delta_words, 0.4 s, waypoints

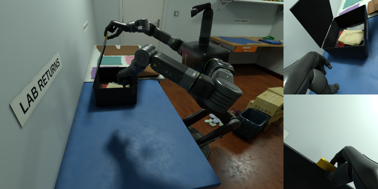R -195 183 918, -71 70 -13, -68 -72 -13, 0, tips 16 37 123, 16 58 124, 7 45 63, -10 43 56, -22 42 51. L -44 365 629, 0 100 0, 77 0 -64, 28, tips 15 -17 124, 15 -76 125, 6 -44 74, -10 -40 66, -21 -39 60. Base. Camera 577, 3 53 84, 100 -5 0

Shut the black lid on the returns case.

R right 44 down 20 away 8 tipleft 1 open 6t499493502i499505502m499499510r500497509l502497506 L right 0 tipaway 0 open 1t500500500i500500500m500500500r500500500l500500500 B500500500
